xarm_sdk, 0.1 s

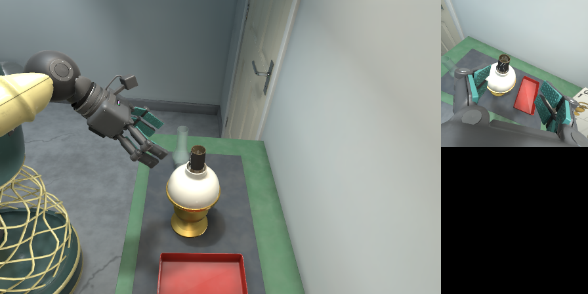R 669 -290 364, 75 11 -65, 17 -98 3, 94. Camera 722 -822 809, 13 76 -64, 99 -5 14
arm.set_servo_cartesian([668.6, -289.5, 364.2, 177.5, -49.1, 11.9])
arm.set_gripper_position(715)

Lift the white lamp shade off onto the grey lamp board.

arm.set_servo_cartesian([699.2, -257.1, 354.9, 179.5, -42.5, 10.0])
arm.set_gripper_position(686)
